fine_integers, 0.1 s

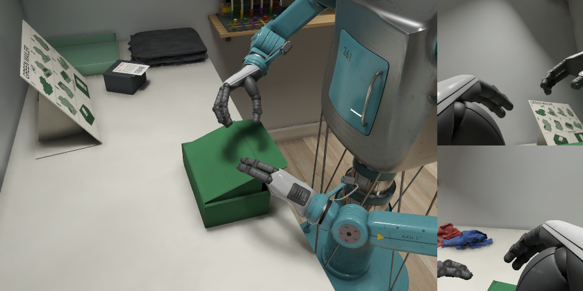R 414 10 222, 7 77 -64, 99 3 14, 51, tips 15 14 124, 21 80 126, 4 80 125. L 406 112 145, 36 -87 -34, -71 -2 -71, 78, tips 15 0 124, 21 -93 125, 4 -93 126. Base. Camera 640 700 722, -19 -76 -62, -97 25 -1
41403,1029,22150,-16489,-18187,-9224,5127,1461,1369,12428,2069,7995,12585,370,7996,12541,40636,11170,14501,12746,-20617,16854,7829,1518,-3,12448,2099,-9348,12545,370,-9316,12551,0,0,0

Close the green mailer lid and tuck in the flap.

41413,1034,22153,-16490,-18193,-9227,5175,1398,1314,12438,2065,8013,12586,348,7999,12527,40207,9452,15702,12737,-20618,16857,7829,1526,19,12447,2095,-9365,12543,373,-9283,12552,11,1,-1
